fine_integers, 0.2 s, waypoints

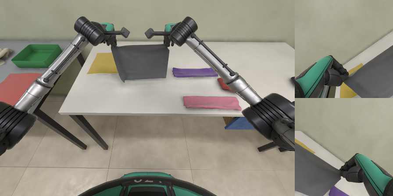R 663 -92 1056, 42 0 -91, 91 1 42, 0, tips 17 47 124, 23 54 127, 6 47 126, -12 46 122, -28 49 109. L 663 160 1058, 42 0 -91, -91 -1 -42, 0, tips 15 -41 125, 22 -50 125, 5 -47 126, -12 -47 122, -27 -49 109. Base. Head 0 49. Camera 104 0 1359, 61 0 -79, 0 -100 0
66295,-9203,105551,19764,19912,4332,0,1726,4669,12413,2320,5376,12671,587,4684,12592,-1223,4642,12191,-2793,4899,10896,66293,16026,105814,-19933,19674,-4416,0,1483,-4115,12466,2186,-4970,12550,542,-4745,12614,-1206,-4682,12203,-2700,-4906,10922,0,0,0,10,8500

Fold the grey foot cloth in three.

65646,-10249,104278,19768,19909,4316,0,2072,8336,10244,1787,2590,11285,473,3580,11931,-1223,4641,12193,-2794,4894,10896,65650,15010,104646,-19924,19679,-4416,0,2020,-8013,10184,1765,-2602,11347,486,-3551,11908,-1203,-4763,12198,-2701,-4902,10922,-2,2,-1,13,8498
